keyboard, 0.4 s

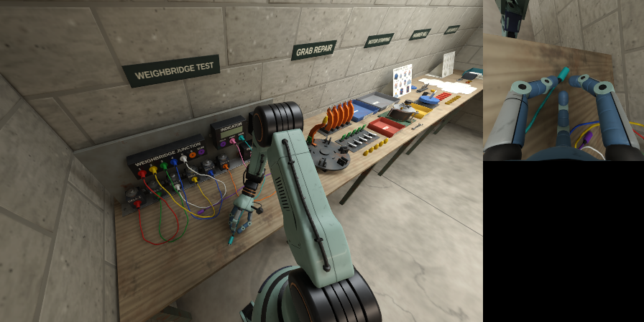R -27 680 296, -36 59 -73, -91 -41 12, 21, tips 0 -19 147, 16 9 147, -16 9 146. Base. Camera 1567, 0 69 72, 100 0 0

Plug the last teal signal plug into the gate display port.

> a9 f17 s16
